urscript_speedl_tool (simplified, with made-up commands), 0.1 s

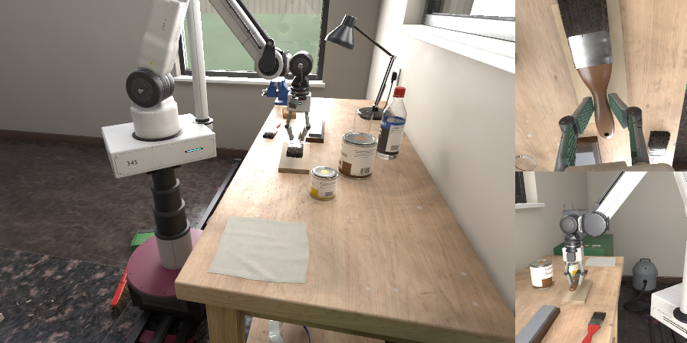R 139 410 1044, 0 100 -1, -99 0 16, 25. Base. Camera 479, 0 46 89, 100 0 0

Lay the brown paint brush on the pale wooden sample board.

speedl(in_tool([-0.008, 0.003, 0.009, 0.00, 0.00, 0.00]), a=5)
rq_move(255)
set_base([0.000, 0.000, 0.00])
